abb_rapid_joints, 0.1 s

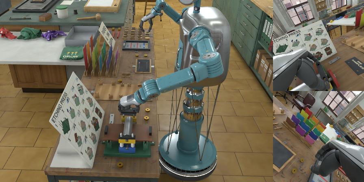R joints -11 54 43 136 65 -94 18, 345 -420 210, 0 0 -100, 100 0 0, 27, tips 14 26 124, 21 68 125, 4 68 125. L joints 48 96 -63 88 131 -39 -23, 421 526 139, 0 -35 -94, -100 0 0, 47, tips 15 -4 125, 15 -89 126, 6 -45 63. Torso joints 352. Base. Camera 340 1636 949, 3 -85 -53, -100 -4 0
T_ROB_R: MoveAbsJ [-11.2,54.4,43.4,136.2,65.0,-94.4,18.3], vmax, fine, tool0;
T_ROB_R: g_MoveTo 27.2;
T_ROB_R: Set_thumb [14.5,25.6,124.0];
T_ROB_R: Set_index [21.0,67.6,125.1];
T_ROB_R: Set_middle [3.8,67.9,125.3];
T_ROB_L: MoveAbsJ [48.4,95.9,-62.9,87.6,130.6,-39.2,-22.7], vmax, fine, tool0;
T_ROB_L: g_MoveTo 47.5;
T_ROB_L: Set_thumb [15.1,-4.3,124.8];
T_ROB_L: Set_index [15.0,-88.7,125.9];
T_ROB_L: Set_middle [6.1,-44.8,63.0];
Set_torso [351.6];
Set_base [0.0,0.0,0.0];

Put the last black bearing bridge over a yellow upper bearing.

T_ROB_R: g_MoveTo 27.4;
T_ROB_R: Set_thumb [14.6,25.5,124.0];
T_ROB_R: Set_index [21.0,67.2,125.0];
T_ROB_R: Set_middle [3.8,68.1,125.4];
T_ROB_L: MoveAbsJ [48.1,95.4,-63.4,87.2,131.0,-38.5,-23.5], vmax, fine, tool0;
T_ROB_L: g_MoveTo 32.2;
T_ROB_L: Set_thumb [16.6,-34.9,121.8];
T_ROB_L: Set_index [17.1,-60.1,122.9];
T_ROB_L: Set_middle [6.1,-44.8,62.9];
